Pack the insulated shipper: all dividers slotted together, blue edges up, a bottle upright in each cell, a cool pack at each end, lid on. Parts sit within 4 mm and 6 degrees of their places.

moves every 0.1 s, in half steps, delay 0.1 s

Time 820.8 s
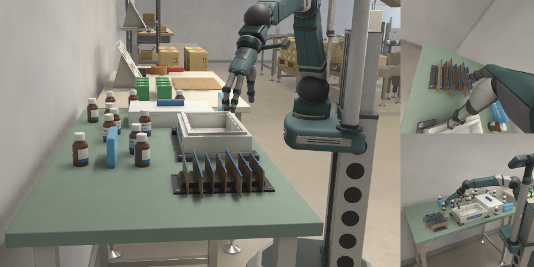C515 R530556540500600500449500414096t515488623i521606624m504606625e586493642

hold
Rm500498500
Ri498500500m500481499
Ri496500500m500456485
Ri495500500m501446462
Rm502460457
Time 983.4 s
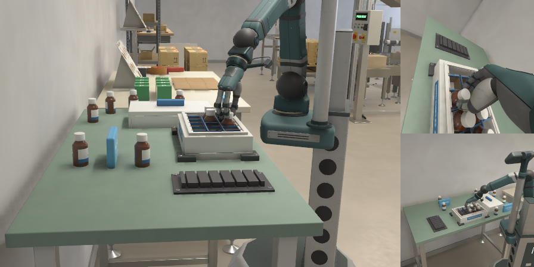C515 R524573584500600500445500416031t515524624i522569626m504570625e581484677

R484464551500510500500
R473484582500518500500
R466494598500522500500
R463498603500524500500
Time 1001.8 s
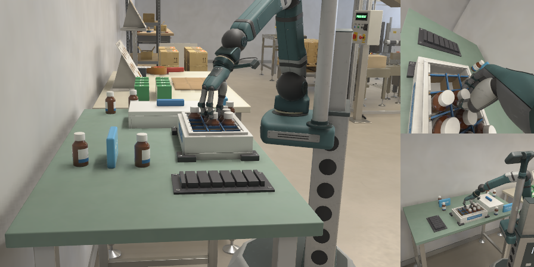C515 R513574582499600498439498421026t514525625i521566626m504566625e577486673

Rt501499500i500504500m500503500
Ri500501500
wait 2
R498474504500502500500t500497500i500502500m500503500
R492452513500504500500
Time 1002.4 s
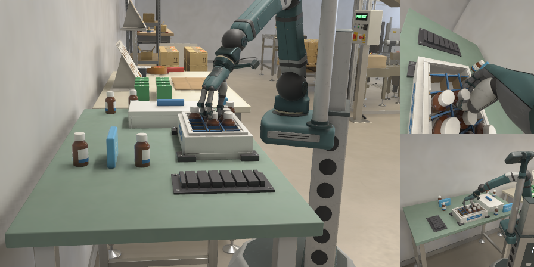C515 R513574582499600498439498421032t515523625i521570626m504570625e577486673

R472458542500510500500t500498500
R453480571500518500500
R443494588502522499500
R440498594502524499500
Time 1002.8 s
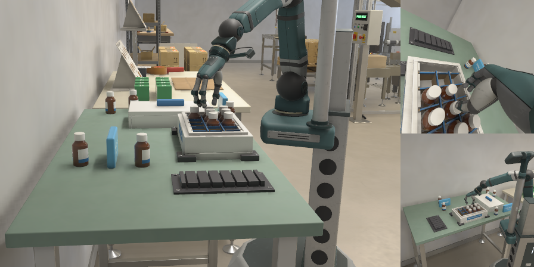C515 R507566591499600498433498426037t515521625i521572626m504573625e580484678

R438502595500524500500
R437500594501524502500
R438502595502524499500
R437502597502526499500
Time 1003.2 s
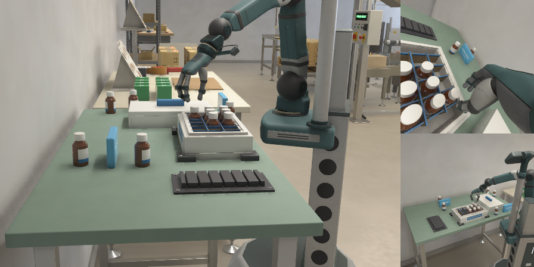C515 R494566612499600498420498441037t515521625i521572626m504573625e582484683

R435500598501526502500
R436500599501526502500
R438502598503526501500
R438502598502524499500
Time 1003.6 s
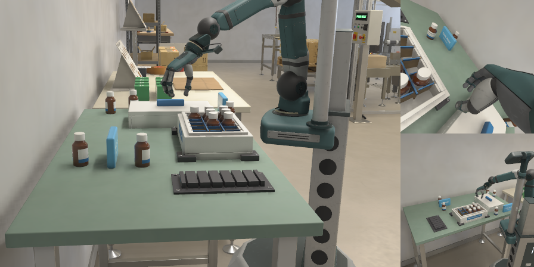C515 R481566631499600499410499457037t515521625i521572626m504573625e580484684

R438502598501524502500
R438502598501524502500
R438502598500524500500
R438502598502524499500
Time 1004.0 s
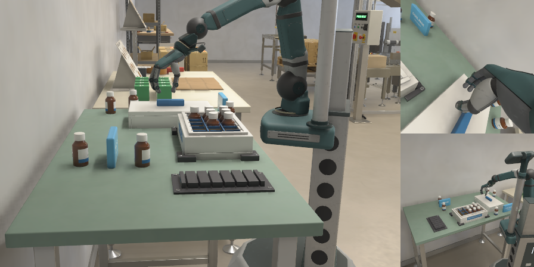C515 R470566648499600499404499472037t515521625i521572626m504573625e577484685

R439502600503522501500
R439502600501522502500
R438502598501520502500
R439502597500520500500
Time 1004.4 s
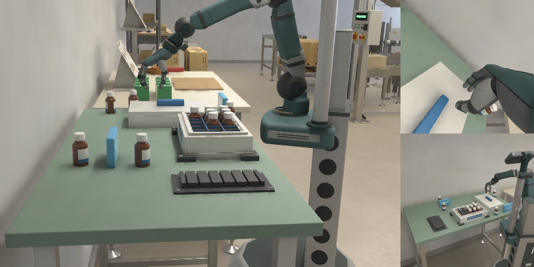C515 R456567670500600499400500490037t515521625i521572626m504573625e566486686

R440504599500520500500
R440504599501518502500
R439506597501516502500
R444508594500516500500
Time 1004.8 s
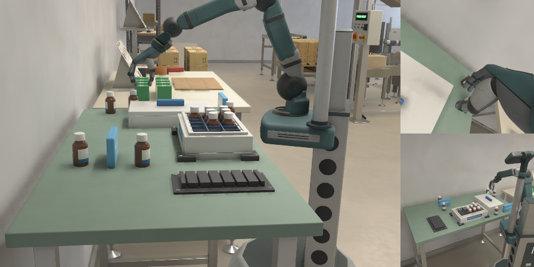C515 R445567687500600499400500503037t515521625i521572626m504573625e558489689

R453512578500512500500
R466514558501508502500
R481508534501504502500
hold
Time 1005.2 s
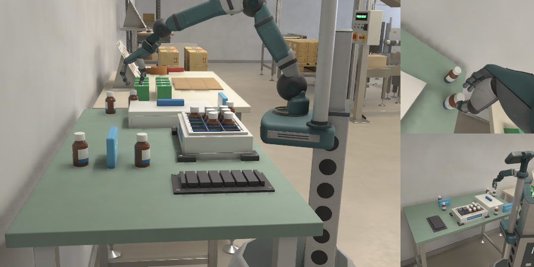C515 R435569703500600500401500512037t515521625i521572626m504573625e549494693

hold
hold
hold
R500516500
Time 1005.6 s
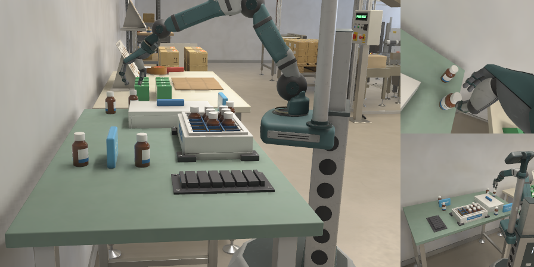C515 R434570705500600500401500513037t515521625i521572626m504573625e548494694

R501532497
R501538497
R500532500t500506500i500493500m500495500
R500522500
